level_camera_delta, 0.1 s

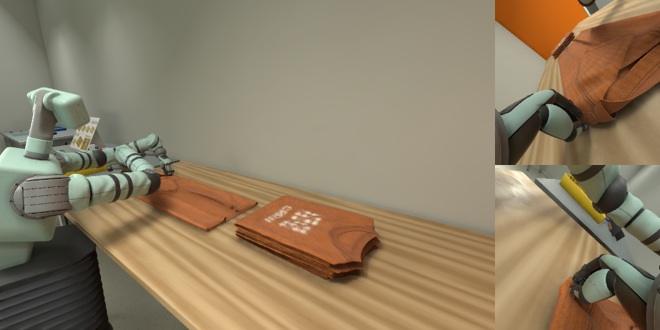R -596 424 1191, 1 100 -2, -55 3 83, 0, tips 13 38 102, 17 48 104, 5 49 104. L -444 423 1356, 5 100 -3, -81 6 59, 0, tips 14 -34 103, 17 -47 104, 2 -47 104. Base. Camera 437, -1 27 96, 100 4 0

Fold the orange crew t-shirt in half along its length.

R503495498500500500500t506531479i499476486m499487494 L502496498500500500499t505466478i499525486m501511494 B500500500
